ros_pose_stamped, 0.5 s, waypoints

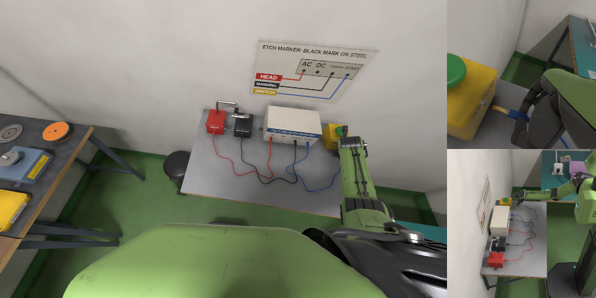R 498 -534 32, 30 8 -95, -18 -97 -14, 1, tips 18 34 106, 19 56 108, 6 45 63, -10 43 56. Base. Camera 115 2 763, 49 2 -87, 4 -100 0
pose: {position: {x: 0.4983, y: -0.5344, z: 0.0324}, orientation: {x: -0.983, y: 0.099, z: -0.145, w: 0.055}}
gripper: {position: 0.0013}
thumb: {thumb_x: 0.0181, thumb_y: 0.0341, thumb_z: 0.1063}
index: {index_x: 0.0194, index_y: 0.0558, index_z: 0.1080}
middle: {middle_x: 0.0061, middle_y: 0.0449, middle_z: 0.0628}
ring: {ring_x: -0.0099, ring_y: 0.0426, ring_z: 0.0559}
base: {forward: 0.0000, left: 0.0000, turn_left: 0.000}

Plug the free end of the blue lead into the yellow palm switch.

pose: {position: {x: 0.5164, y: -0.5381, z: 0.0337}, orientation: {x: -0.983, y: 0.100, z: -0.144, w: 0.063}}
gripper: {position: 0.0000}
thumb: {thumb_x: 0.0190, thumb_y: 0.0427, thumb_z: 0.1019}
index: {index_x: 0.0209, index_y: 0.0471, index_z: 0.1034}
middle: {middle_x: 0.0061, middle_y: 0.0444, middle_z: 0.0631}
ring: {ring_x: -0.0099, ring_y: 0.0426, ring_z: 0.0558}
base: {forward: -0.0001, left: 0.0000, turn_left: 0.000}
